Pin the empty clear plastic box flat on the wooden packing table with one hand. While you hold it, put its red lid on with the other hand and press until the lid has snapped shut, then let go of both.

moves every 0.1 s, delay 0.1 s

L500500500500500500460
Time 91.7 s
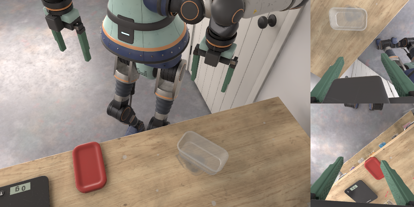C553 R444623389500600500589500454080e400577444 L539634369500600499411501546080e594589412

R502501500500502498500 L500503499500497500460
R506503500501505495500 L501508498500493500460
R510506500502509492500 L501514496500488501500
R514507500503512489500 L502518494500484502500
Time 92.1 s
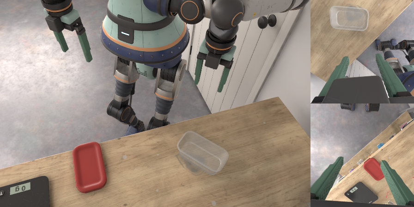C553 R445624389505600500586496449080e399578444 L539637369500600499408500540053e594590412

R515508500503513488500 L502520494500482501500
R515509499503513487500 L502521493499481501500
R516511499503514487500 L502521493499481501500
R518513498503514487500 L502521494500482501500
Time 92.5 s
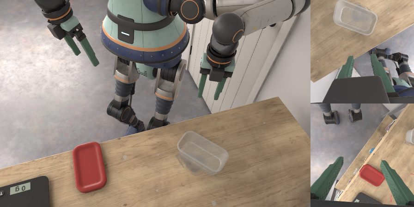C553 R451628389521598502575485435080e395582443 L540645366498600498401499516036e596594412

R520515497503513487500 L502521494500482501500
R519516497503513487500 L501520493500481502500
R519517497503514487500 L502521493500481502500
R519517496503514487500e489513502 L502521493499481501500
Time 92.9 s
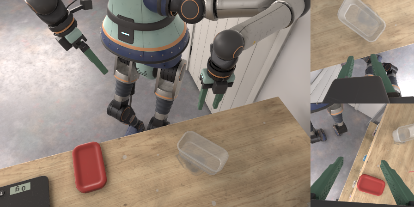C553 R460635388542591500553475419080e391589442 L541655363496600498401496484036e597597411

R520519495503513487500 L502520493499482501500
R520520495502513487500 L502520494500482501500
R521522494503514487500 L502521493500481501500
R522524493503514487500 L502521493500481501500
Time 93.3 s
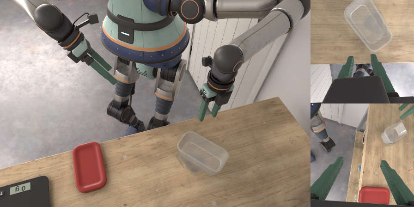C553 R469643386559581494530471409080e386595442 L542664360495600496410494457036e597598411

R522524493503514487500 L502521493499481502500
R521523493502513488500 L503521494499482501500
R521524493502513488500 L503520494500482501500
R522524493503513487500 L502520493500482501500
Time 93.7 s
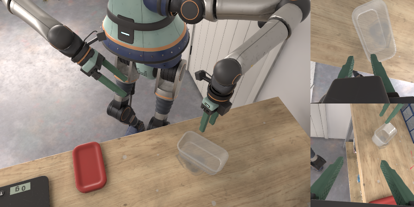C553 R479654383571569484505472404080e385604441 L543674357495600494425492434036e597600409

R519522493503512488500 L502518494499484501500
R514517494502509491500 L501514496499487501500
R509510497501506495500 L501508498500492501500
R504504499
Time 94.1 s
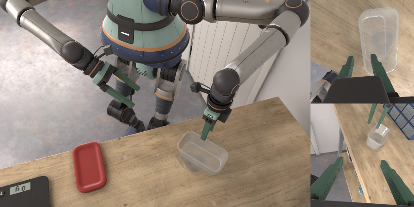C553 R486662380577558475485477404080e385612439 L544681355495600492442491419036e597603408

L500501499
hold
L500500500
L503504497
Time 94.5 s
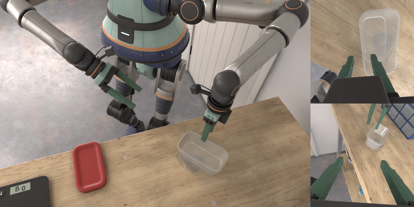C553 R487663380577558474484477404080e386612438 L544681354494600493443491418036e597604407

L506511492
L506518491
L503522495
L500517499
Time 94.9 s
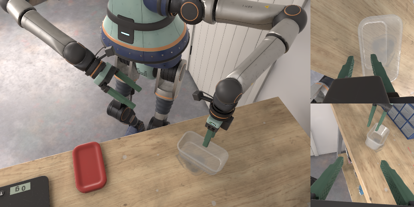C553 R487663380577558474484477404080e386612438 L546686352494600493443491418036e597607406

hold
hold
hold
hold
L500500500500499500464
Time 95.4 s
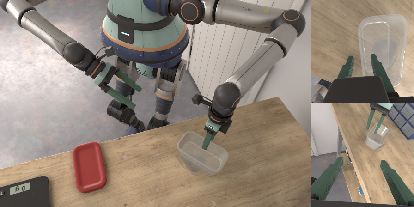C553 R487663380577558474484477404080e386612438 L546690351494600493443491419036e597611405

hold
hold
hold
hold
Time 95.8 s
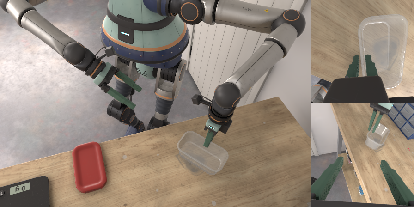C553 R487663380577558474484477404080e386612438 L546690351494600492444491418009e597611405

hold
R501501499500501499500 L500498500
R506507497500504497500 L499490500
R512515495501506494500 L497480502
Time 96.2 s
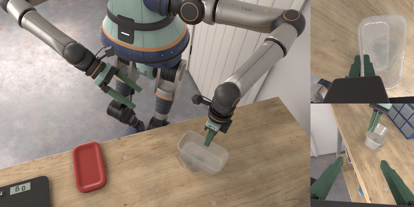C553 R487663379578557472482477404080e386612438 L546689352494600493444491418006e597610405

R517521493502509490500 L491475511500501500500
R521526491503512488500 L484477519
R523529490503514488500 L479491524
R524530489503514488500 L480508523
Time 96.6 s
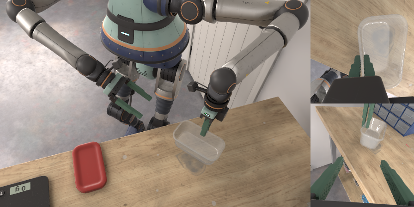C553 R495673376581546463466485407080e390618435 L541680357495600492443490419006e597604407

R525532488503513488500e527526487 L488519514
R523531489502512489500 L495521504
R518525492501511491500 L499519501
R513517494501508493500 L500514500
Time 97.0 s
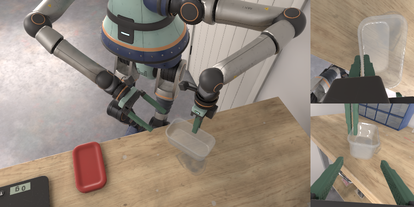C553 R506687371579534449447497415080e402629429 L536688362494600493443491418006e597609406

R506509497 L500507500
R502502499
hold
hold
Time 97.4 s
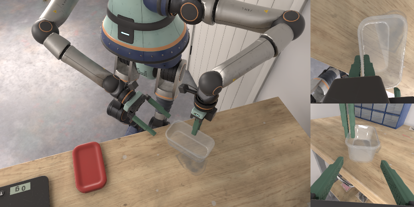C553 R508690370578531445443500418080e406635429 L536690362494600492443490418006e597611405

R504502498500501500500
R509503496
R513505493
R515505490
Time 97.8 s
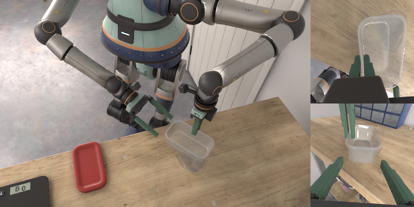C553 R511691369577531445442500419080e409636428 L536690362494600492443490419006e597611405

R515506489
R515507489
R515507489
R515506489
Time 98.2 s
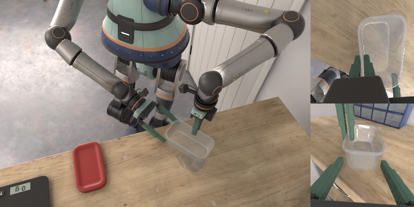C553 R518693364578531445442500419080e416641428 L536690362494600492443490418006e597611405

R515506489
R514506490
R509504494
hold
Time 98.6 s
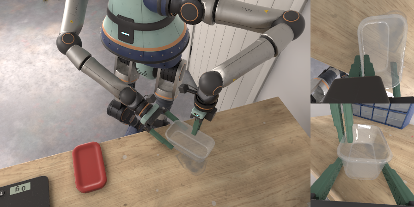C553 R524696359578531445442500419080e423648429 L536690362494600492443490418006e597611405

hold
R500500500
R500500500500500500490
hold
hold
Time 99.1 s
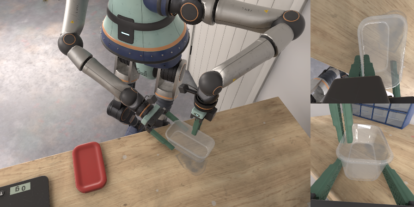C553 R524696359577531444442500419077e424649429 L536690362494600492443490419006e597611405

hold
hold
R501501500500500500491
hold
hold
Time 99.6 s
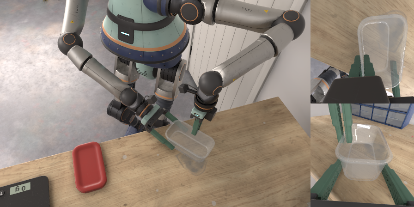C553 R524696359577530444442500419076e424649429 L536690362494600492443490419006e597611405

L500502500500500500524
hold
hold
hold
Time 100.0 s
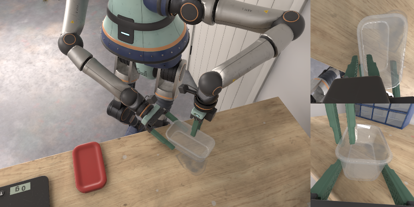C553 R524696359577530444442500419076e424649429 L536690362494600492443490419022e597611405

hold
hold
L500493500
L501482501
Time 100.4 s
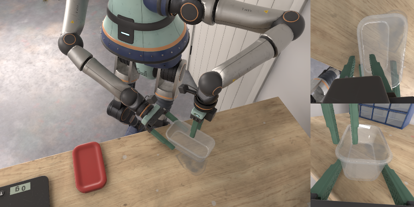C553 R524696359577530444442500419076e424649429 L536690362494600493443490418030e597611405

L497479501500501500500e498487501
L489486499500503499500e499521494
L485493498500503499500e499562491
L486495497500502499500e493580492
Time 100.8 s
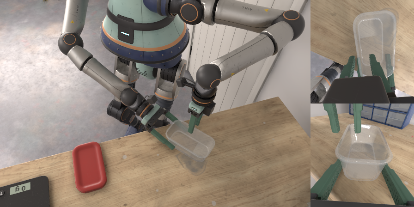C553 R524696359577530444442500419076e424649429 L533683362495600492441491420030e596611405

L484494497500503499500e483565488
R500501500 L477496497500504499500e473549482
L465498494499506498500e464539473
L456499493499508498500e457525467
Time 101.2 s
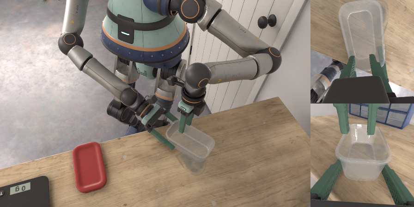C553 R524696359577530444442500419076e424649429 L524681361495600493437491423030e590639399

L451499492499509498500e455511466
L450499492499509498500e456501468
L449499492499509498500e456493470
L448500491499509498500e456488473
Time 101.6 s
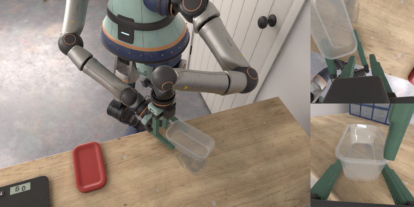C553 R524696359577530444442500419076e424649429 L503681358498600492427493432030e570646385

L449502492499509499500e457484477
L449503493499509499500e456484481
L449504492499509499500e453490486
L448504492499509499500
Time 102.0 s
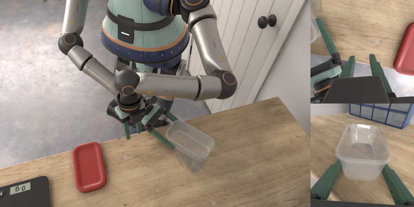C553 R524696359577530444442500419076e424649429 L483681354500600491419495442030e550640374

L448505493499509499500
L449505493499509498500
L449505492499509498500
L449504492499509499500
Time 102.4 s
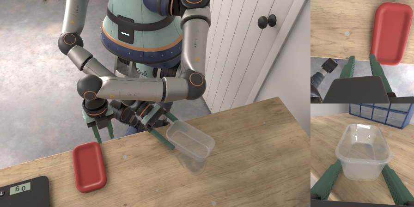C553 R524696359577530444442500419076e424648429 L461683351502600491412498453030e527638372

L449504492499509499500
L453504493499508499500
L461504495499507500500
L473503496499505500500
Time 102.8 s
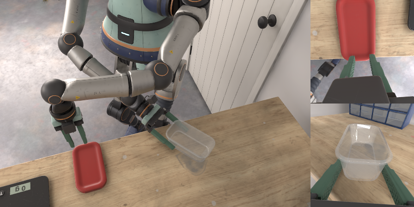C553 R524696359577530444442500419076e424648429 L439685347504599489406500465030e503633377

L487502497
hold
L500501500
hold
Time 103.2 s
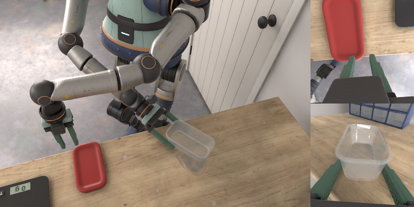C553 R524696359577530444442500419076e424648429 L432685346504599488405500469030e494631381

hold
L501510493500500500496
L503520487
L503523488
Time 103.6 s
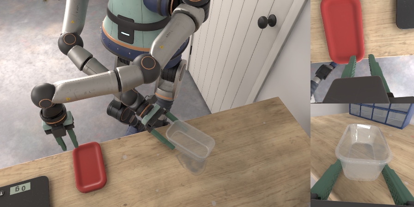C553 R524696359577530444442500419076e424648429 L432689344504599488405500469026e494632382

L501521492
L500517496
L500512498
L500507499
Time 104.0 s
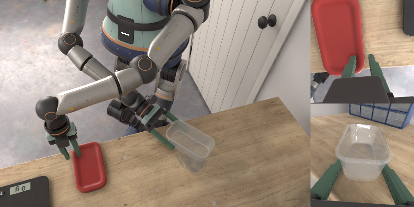C553 R524696359577530444442500419076e424648429 L433697341504599488405500469026e492634384

hold
L500502500
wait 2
L500502500501500501474
hold
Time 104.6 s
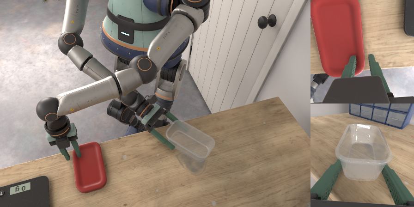C553 R524696359577530444442500419076e424648429 L433697341504599488405500469026e492635384

L500502500500500500500
hold
hold
hold
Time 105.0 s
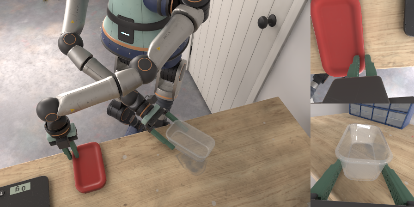C553 R524696359577530444442500419076e424648429 L433697341504599488405500469011e492635384

L500501500
L500494500
R500501500501500501500 L500484499500499500500
L498471498500495500500
L498462497500491500500
